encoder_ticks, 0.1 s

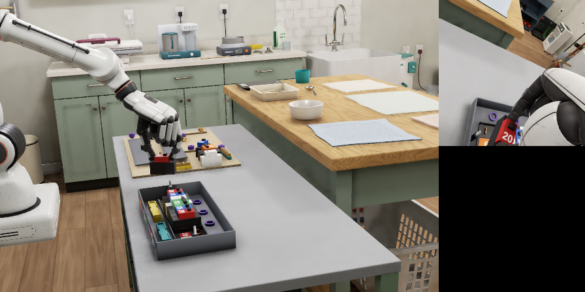R joints 8 -19 135 -24 34 16, 499 -66 158, 0 1 -100, 93 -36 -1, 21, tips 21 38 176, 22 96 178, 9 64 89, -14 60 80, -31 59 72. Torso joints 405. Base. Camera 337 -1584 605, 20 94 -27, 97 -23 -5
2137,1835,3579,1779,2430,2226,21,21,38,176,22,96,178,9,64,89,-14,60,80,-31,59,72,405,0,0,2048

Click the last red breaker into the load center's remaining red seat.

2228,1855,3563,1947,2398,1984,5,23,53,173,24,82,175,9,63,90,-15,60,79,-30,59,73,405,0,0,2048
